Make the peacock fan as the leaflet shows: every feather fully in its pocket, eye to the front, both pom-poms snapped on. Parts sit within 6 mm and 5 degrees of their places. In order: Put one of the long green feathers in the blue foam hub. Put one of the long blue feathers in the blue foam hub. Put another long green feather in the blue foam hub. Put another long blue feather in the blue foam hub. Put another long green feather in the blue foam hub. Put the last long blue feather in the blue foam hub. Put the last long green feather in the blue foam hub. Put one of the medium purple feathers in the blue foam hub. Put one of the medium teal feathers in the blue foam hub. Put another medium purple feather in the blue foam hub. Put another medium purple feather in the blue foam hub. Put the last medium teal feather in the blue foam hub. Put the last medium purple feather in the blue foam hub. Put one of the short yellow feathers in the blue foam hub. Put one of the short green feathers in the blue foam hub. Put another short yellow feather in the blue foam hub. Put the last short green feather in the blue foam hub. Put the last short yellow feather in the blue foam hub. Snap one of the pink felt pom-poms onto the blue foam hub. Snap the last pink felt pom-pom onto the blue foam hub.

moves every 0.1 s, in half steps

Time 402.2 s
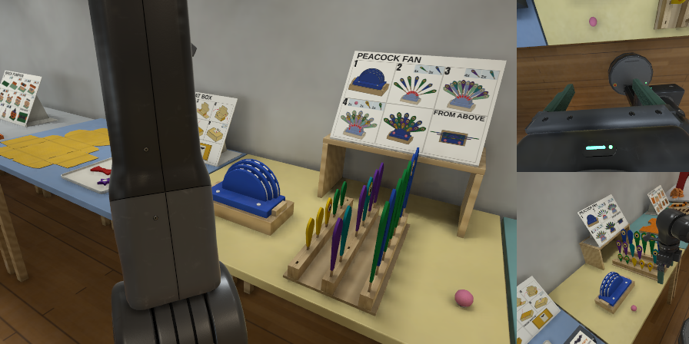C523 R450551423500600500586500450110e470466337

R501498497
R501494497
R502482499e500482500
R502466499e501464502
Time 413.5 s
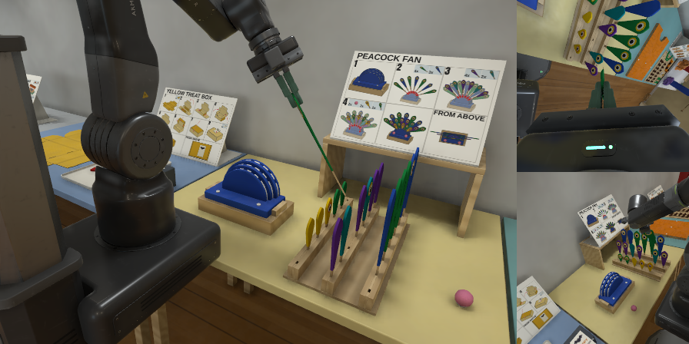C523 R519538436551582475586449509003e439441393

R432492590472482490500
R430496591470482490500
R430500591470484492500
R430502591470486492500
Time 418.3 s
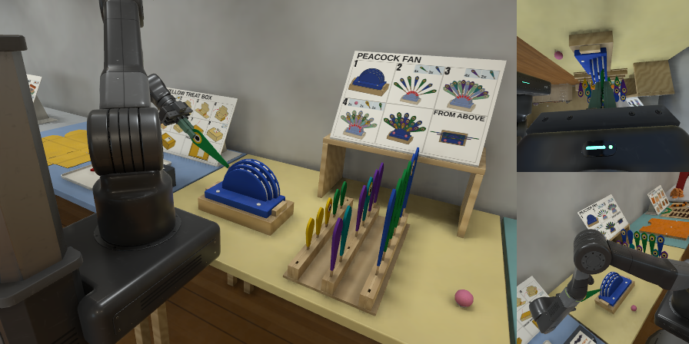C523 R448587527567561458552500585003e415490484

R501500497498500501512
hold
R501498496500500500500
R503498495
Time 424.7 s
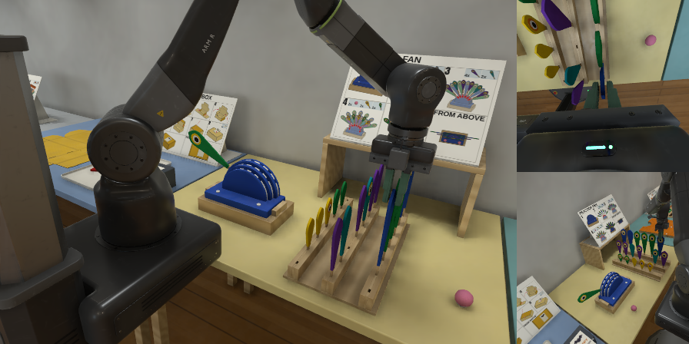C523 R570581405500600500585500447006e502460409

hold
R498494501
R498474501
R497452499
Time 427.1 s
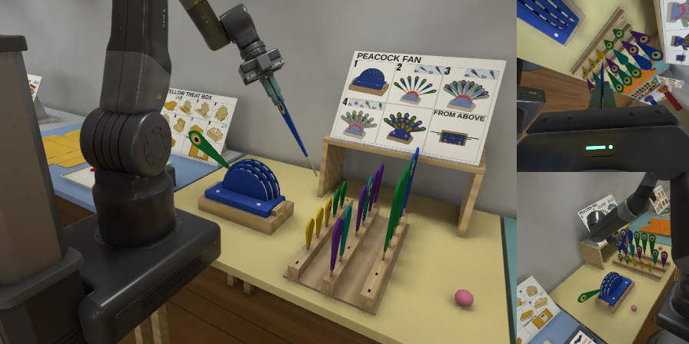C523 R512546478550581470585462536003e450446429

R414488575477476499500
R413492571480478502500
R411498570481478508500
R409502570482478510500
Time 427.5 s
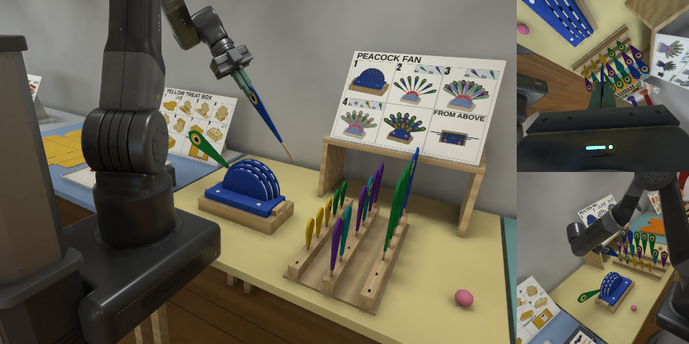C523 R493544494555576467577469556003e443449440

R409506570485478511500
R408510568485478511500
R409516566483478512500
R409520566483478514500
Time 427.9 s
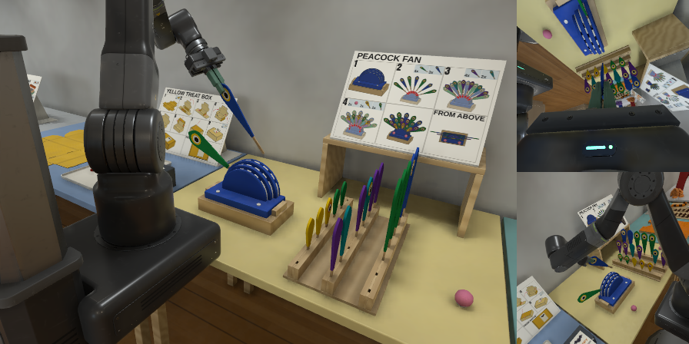C523 R472546509556576466567482572003e435455451

R413524563483478514500
R420528558485478511500
R435530547488480508500
R454530533492486507500
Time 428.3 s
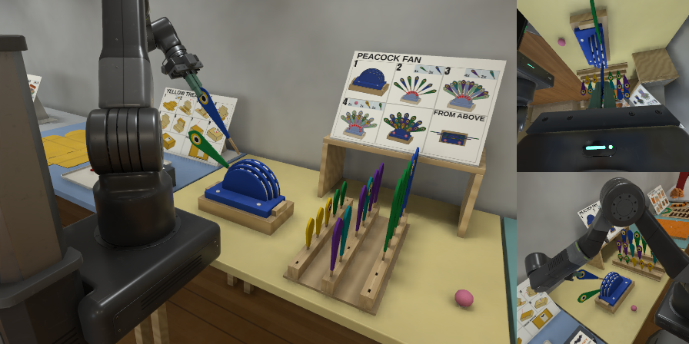C523 R455552522555576466556496583003e426463462

R478528517495492506500
R495522504497496503500
R501512497
hold
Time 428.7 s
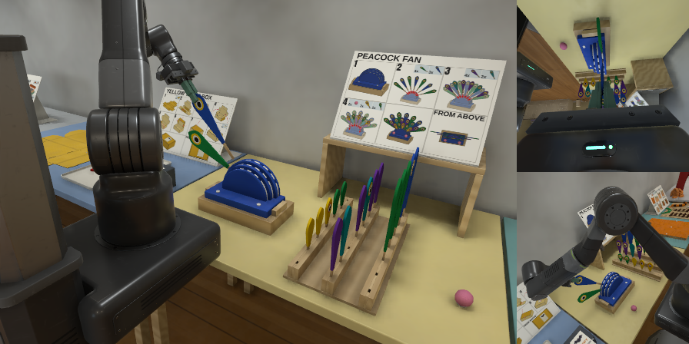C523 R452557525555576466552500585003e424467465

hold
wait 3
R505498494
hold
hold
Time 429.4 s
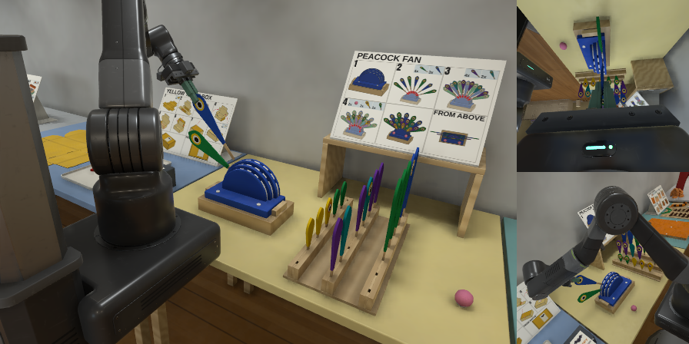C523 R452557525555576466552500585003e425466465

hold
R505504494
R510510491
R512514490
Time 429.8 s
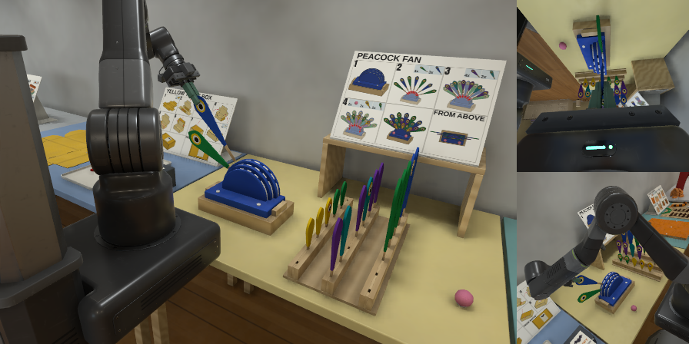C523 R454559524555576466552500585003e425467465

R512514490
R515520489
R521524485
R522528483
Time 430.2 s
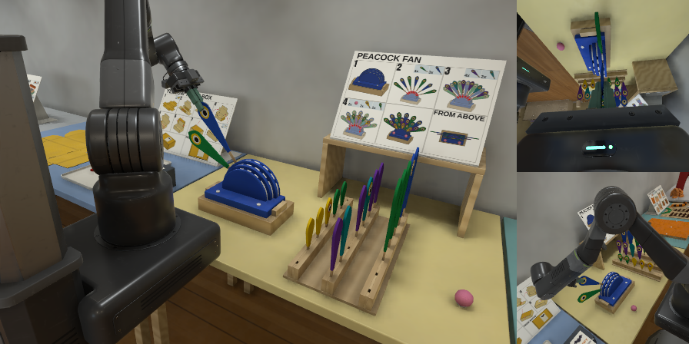C523 R457564522555577466552500585003e426467466

R522530483
R521526485
R517518486
R508510491
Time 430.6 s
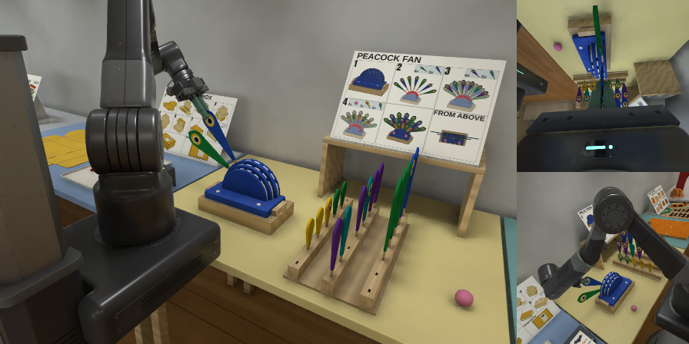C523 R461569519555577466552500585003e428467467

R503502495
hold
hold
R501498497500500500512
hold
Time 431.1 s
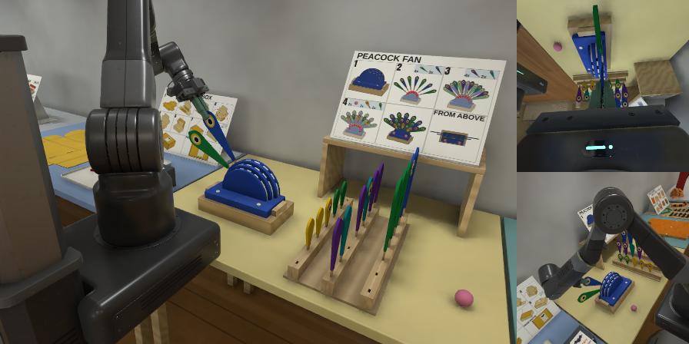C523 R461569519555576466552500585003e428468467

hold
hold
hold
hold
R494490500
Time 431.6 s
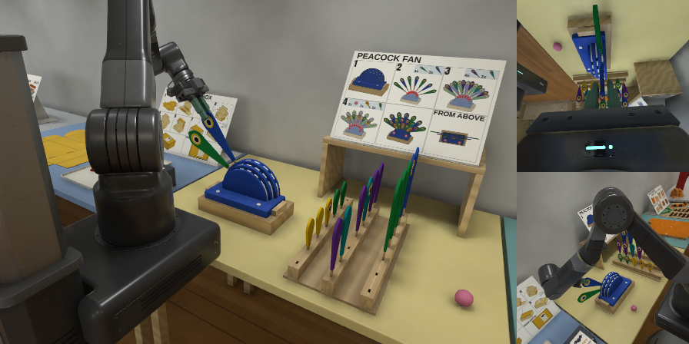C523 R461569519555576466552500585015e428468467

R483476507
R484468509
R492468502503500501500
R515470487504506501500
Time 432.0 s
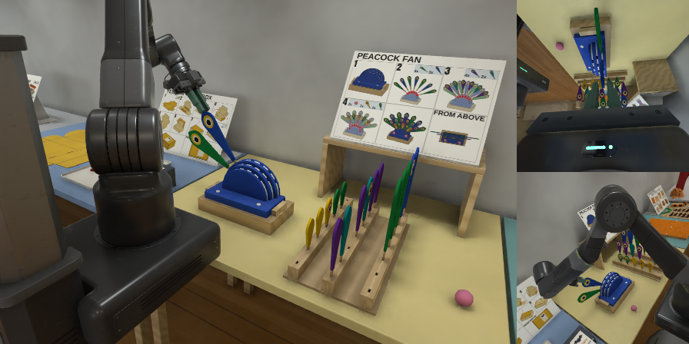C523 R458563521554577467553499585015e427466465

R542474468511512501500
R567480452517518501500
R580482440523524501500
R587486435526528502500
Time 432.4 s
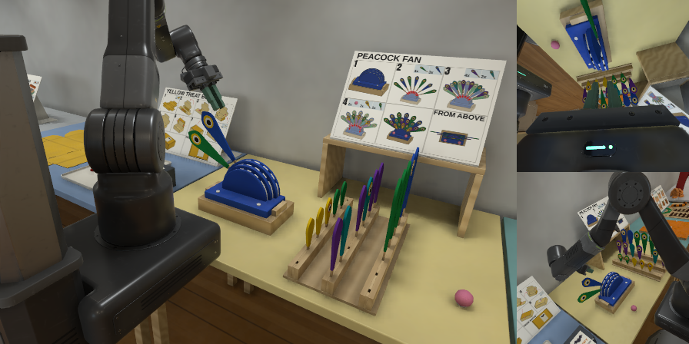C523 R473559510549582470565489575015e435458456

R590492432524528503500
R588496431521528502500
R587498429521528502500
R587500429522526504500
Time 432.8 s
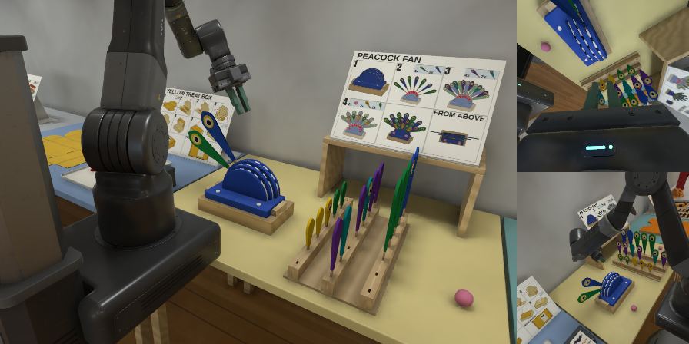C523 R493559496540588475580480557015e445451444

R586504427520528504500
R584506426518528505509
R582508426518528503500
R581508425518528503500
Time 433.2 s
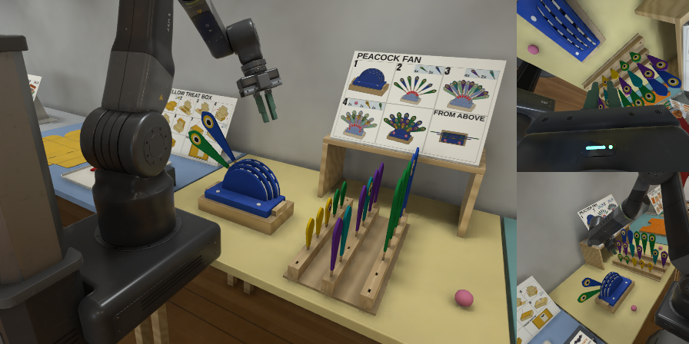C523 R512561480532593480590476535018e454448434

R581510425516530505500
R579510423516530505500
R579510423516530505500
R579510423514530506500
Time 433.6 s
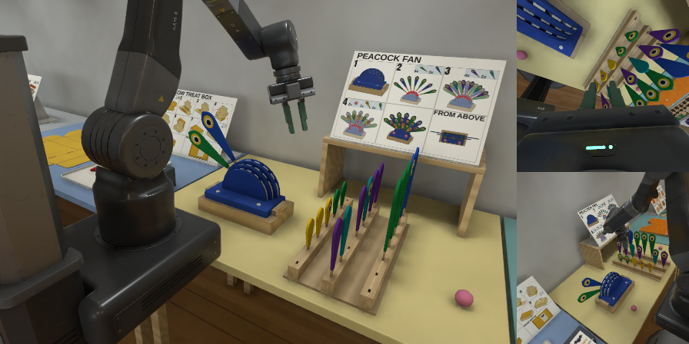C523 R529563464523596486597478511024e462447427

R579512423513530507500
R579512423513530507500
R577510424513530507500
R576508422511530507500
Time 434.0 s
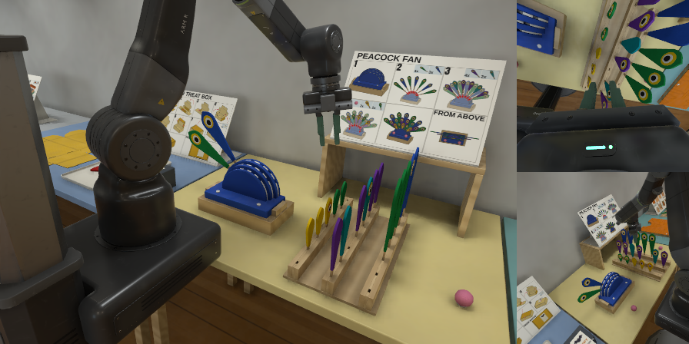C523 R547566447515598491598484486024e472449423

R578508421511530507500
R579510423511530509500
R577510424509532510500
R576510426509532510500
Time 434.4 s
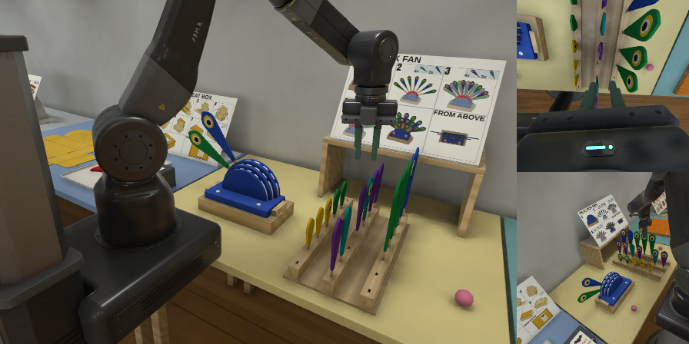C523 R564568431506600496592493462024e487453419

R573512431507530508500
R565514438506524506500
R550520451504516505500
R532526469501508502500
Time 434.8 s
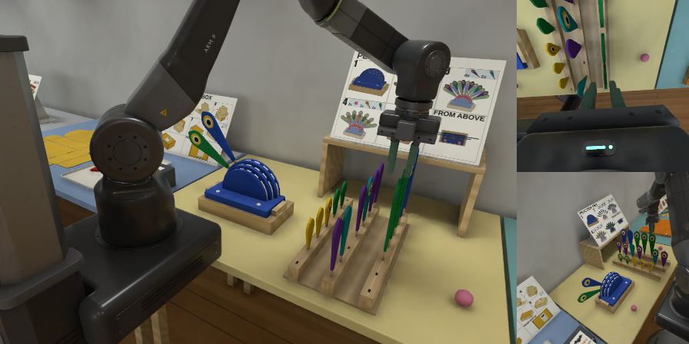C523 R578572419500600500586500448024e501460414

R513536488500504500500
R501538497
R497534499
R497524499
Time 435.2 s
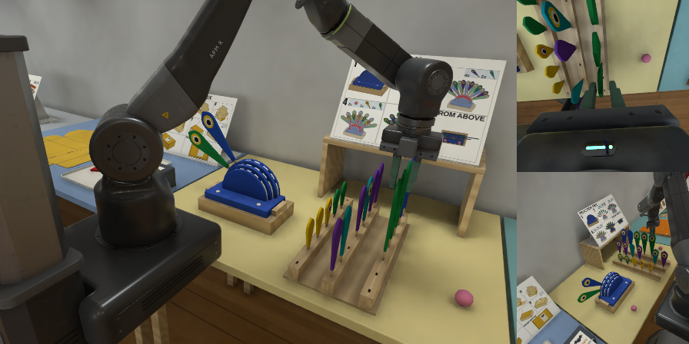C523 R579580418500600500585500447024e506464415

R497510499
hold
hold
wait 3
R494498502
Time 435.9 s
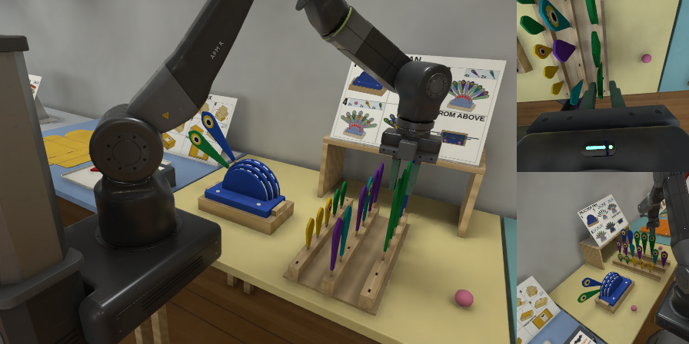C523 R579581418500600500585500447024e506464415

hold
hold
hold
R496498501
R494498502500500500476
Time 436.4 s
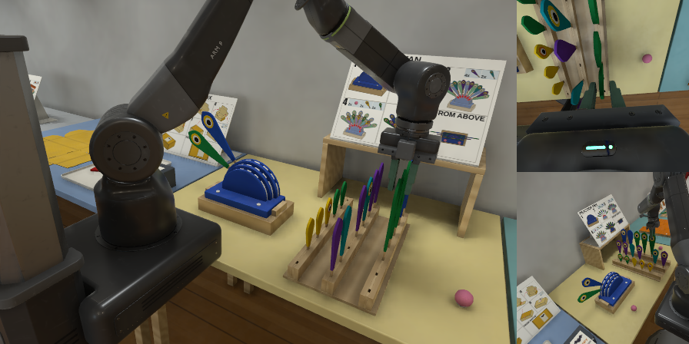C523 R578581418500600500585500447024e506464415

R494498502
hold
hold
hold
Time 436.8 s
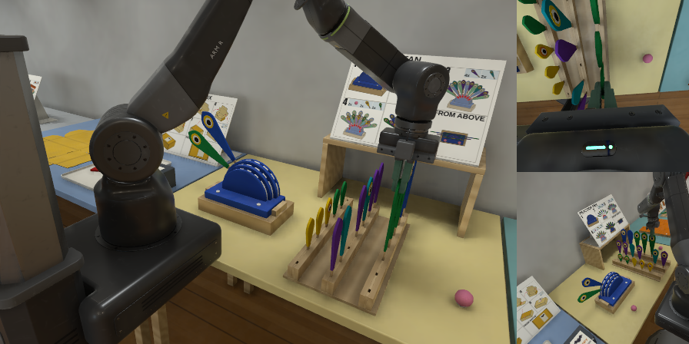C523 R578581419500600500585500447004e506464415

hold
R497494499
R497474499
R498450501
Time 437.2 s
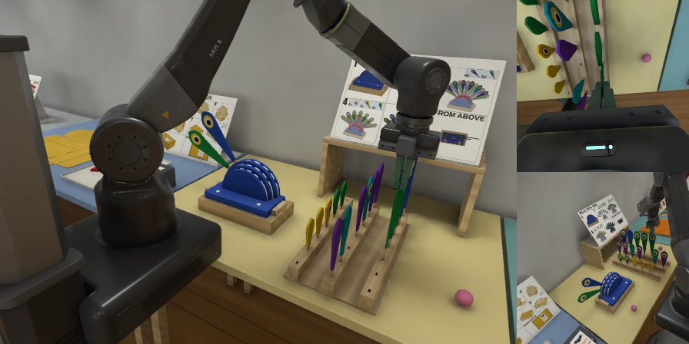C523 R578577419500600500585500447003e505463415

R494438502
R490438503500498500500
R474442517499490496500
R451446532496482493500
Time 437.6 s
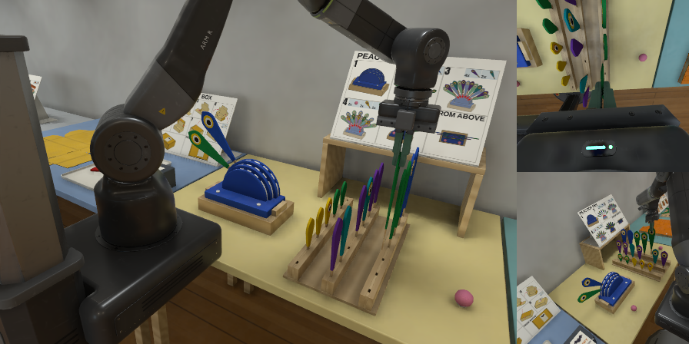C523 R575565421502600499588498452003e497458414

R429448549493474492500
R418450559491466490500
R413454565489462491500
R414458568489460493500
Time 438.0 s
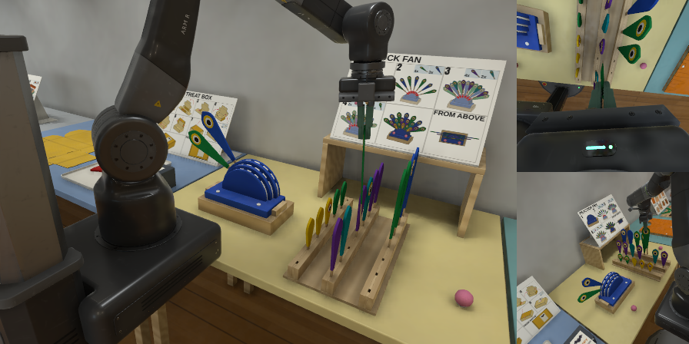C523 R557554434510599493596489476003e478449415

R415464570490462495500
R414468573490462495500
R415470577489462493500
R417472578489464493500
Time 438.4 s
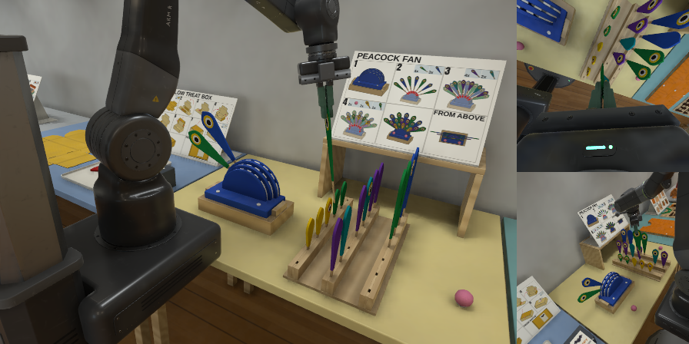C523 R539548450518598489598482506003e462444415

R418474580488464495500
R419478582487464498500
R419480582486464496500
R419482582484464496500
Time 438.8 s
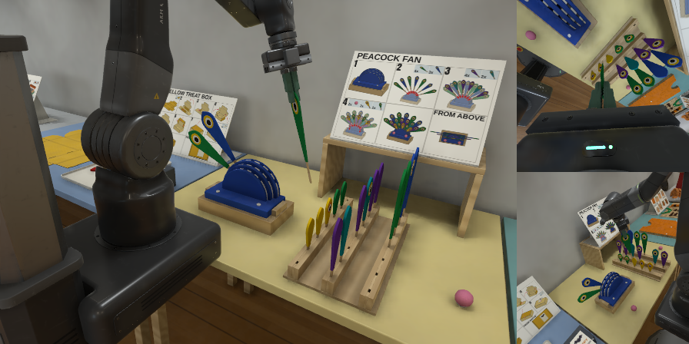C523 R521543468526595484592481534003e453443416

R419486582485466498500
R417488584488466502500
R417490582489466504500
R414490581489468505500
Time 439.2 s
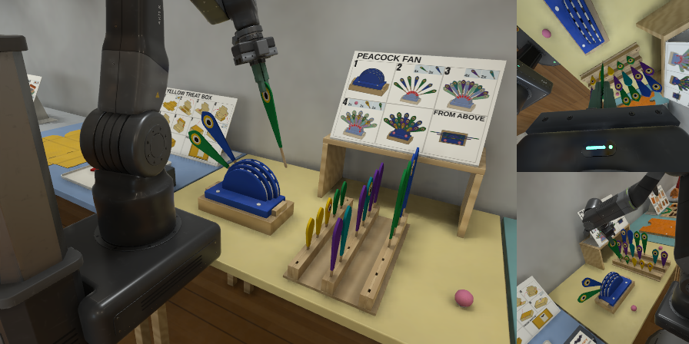C523 R502540486530594482580486558003e449444422

R415492583490468507500
R414494581490466509500
R413498577490466509500
R416500574490468507500
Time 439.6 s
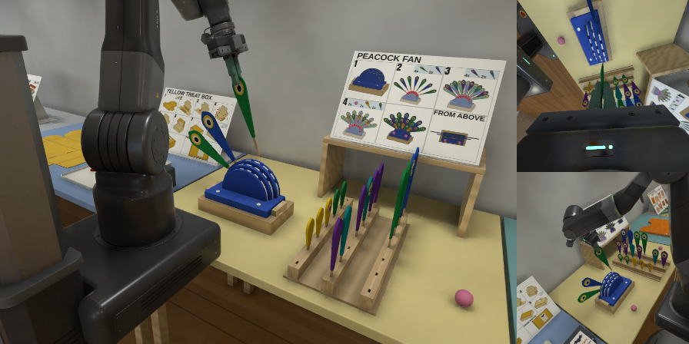C523 R483539503530594482563495577003e445446431

R429506562492474507500
R445512546495480506500
R468518527497488503500
R488520510
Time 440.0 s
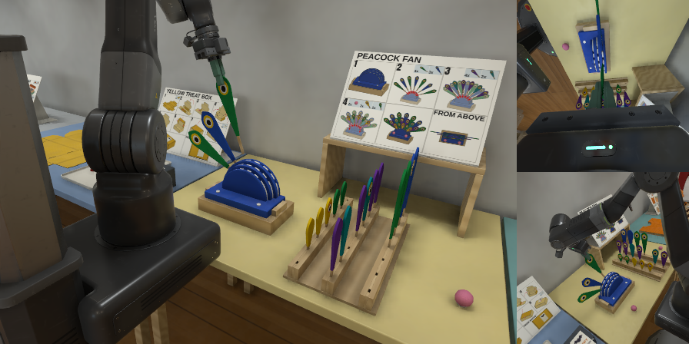C523 R473542512530594482553500585003e441449439

R498512501501498502500
hold
hold
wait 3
R503500497
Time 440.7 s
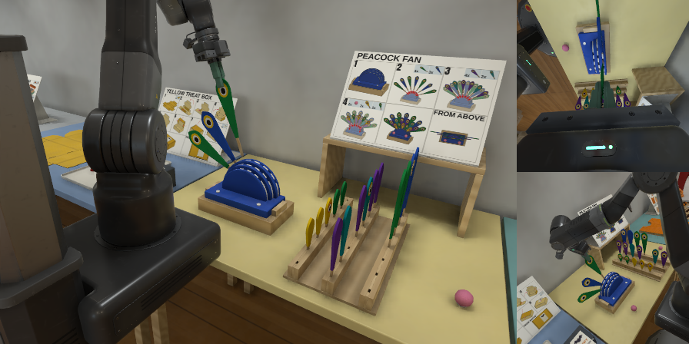C523 R473543512529594482552500585003e441449440

hold
hold
hold
R503506495
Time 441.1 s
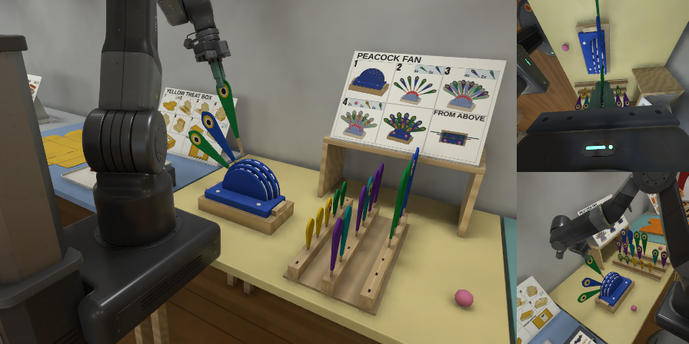C523 R473543512529594482552500585003e441450440

R505514494
R506518494
R506518494
R508524491
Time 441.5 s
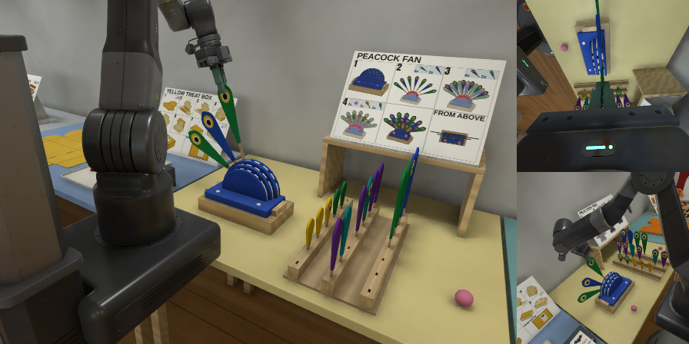C523 R475548511529594482552500585003e441450441

R510530491
R514536490
R514538490
R512532490
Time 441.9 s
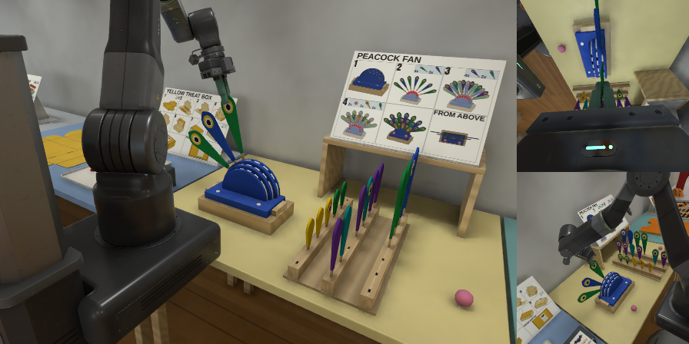C523 R477556509529594482552500585003e442451443

R508524491
R505512494
hold
hold
R501500497500500500512
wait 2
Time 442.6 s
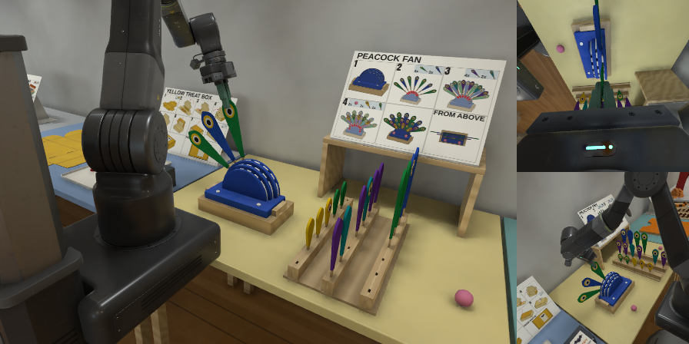C523 R478558509529594482552500585003e443452445

hold
hold
hold
R497490499
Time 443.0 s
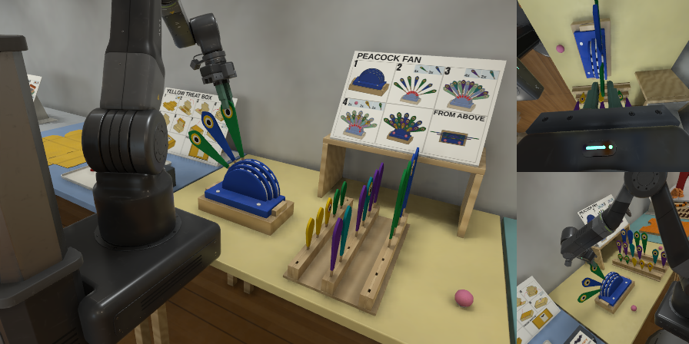C523 R478558509529594482552500585015e443452445

R490470503
R492460502
R502462499502504499500
R526472488504510501500
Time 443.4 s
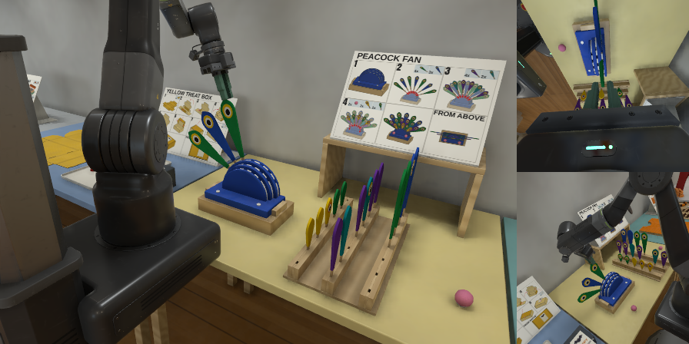C523 R478551509529594482554499584015e443450442

R554482473508518500500
R582490460511528501500
R595496456513534500500
R602504456515536500500
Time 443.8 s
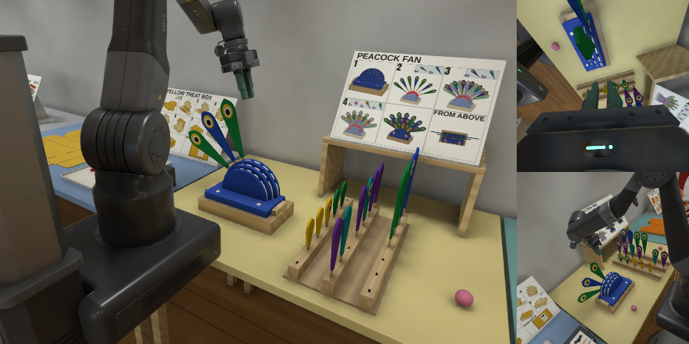C523 R496549501524596485571493570015e449449437

R603508455513536500500
R603510455513534502500
R604512457513534502500
R603512460511536501500
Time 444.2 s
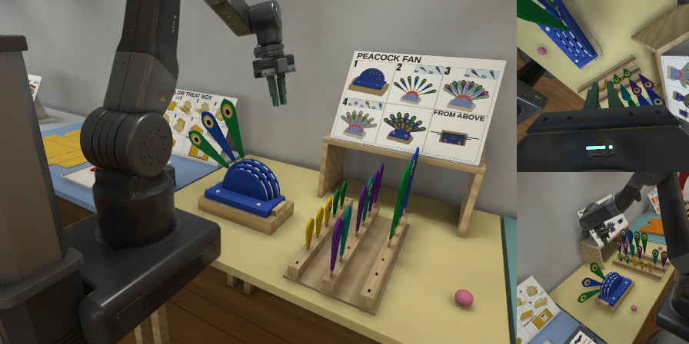C523 R519552493519598488587489548015e458449435

R603516462511536501500
R603518462511536501509
R603518460509536501500
R603518462509536503500
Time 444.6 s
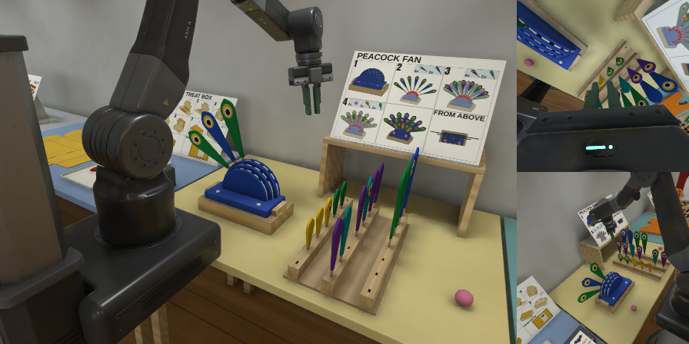C523 R542556485514599491597488522015e471453437

R601518462509536503500
R600518459509536501500
R600518459507536502500
R600518459508536504500
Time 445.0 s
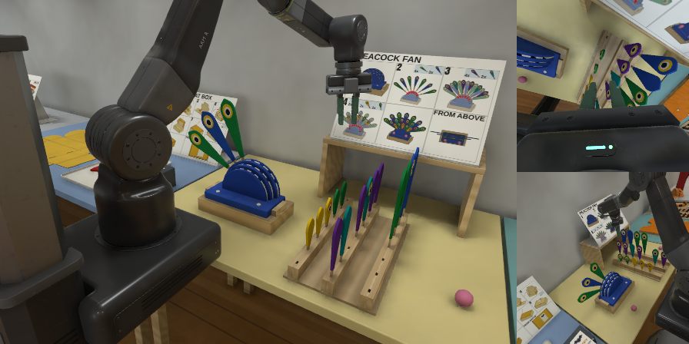C523 R564560477509599494599491494024e486459438

R600520457508536504500
R599520455508536504500
R597522453506536505500
R593524455506536505500
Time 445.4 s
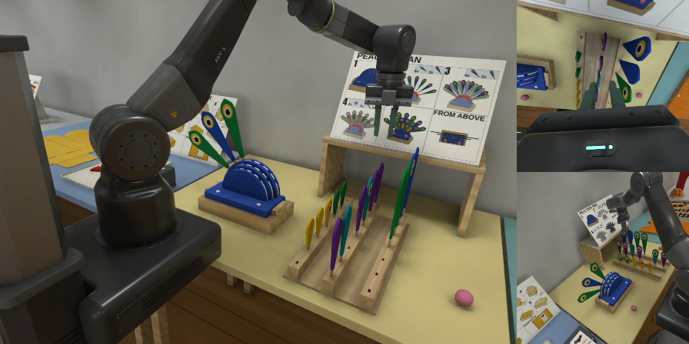C523 R586565467503600498594496466024e503470437

R588526454506534505500
R577526459505528503500
R561528467503520501500
R537532478500512500500
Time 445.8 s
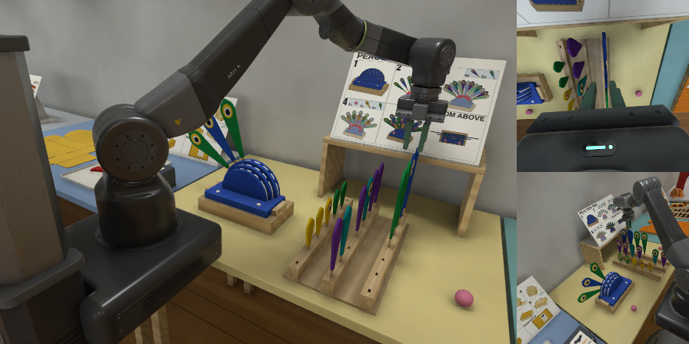C523 R602572459500600500586500449024e517482435

R515540489500506500500
R501540497
R497536499
R498522501
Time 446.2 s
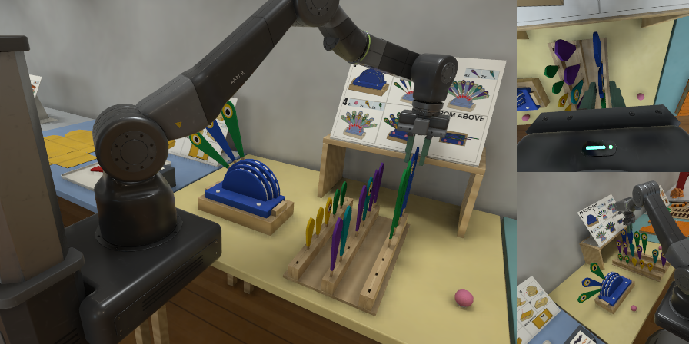C523 R604581458500600500585500448024e521486436

R498508501
hold
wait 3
R496498499
R494498500
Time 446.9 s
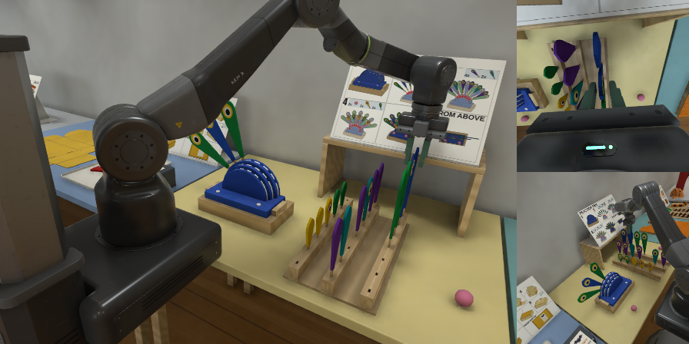C523 R604581459500600500585500448024e521487436

R494496500
hold
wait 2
R496498501
R494498502500500500476
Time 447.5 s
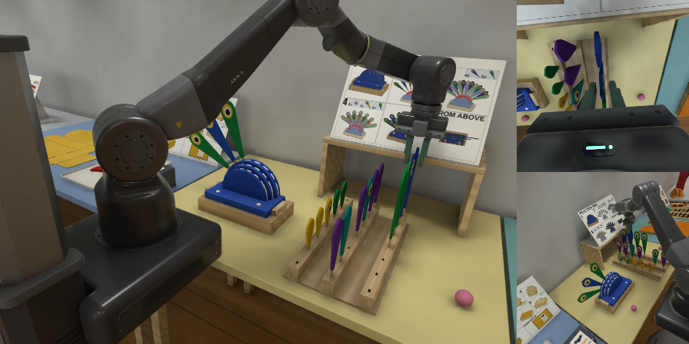C523 R603581459500600500585500448024e520486436

hold
hold
hold
hold
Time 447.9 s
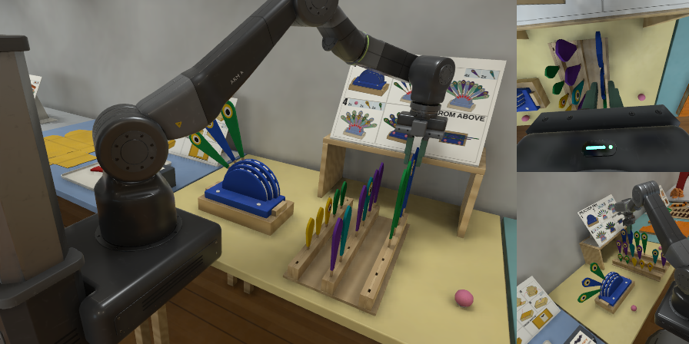C523 R603581459500600500585500448008e520486436

hold
R497494499
R497474499
R497450499
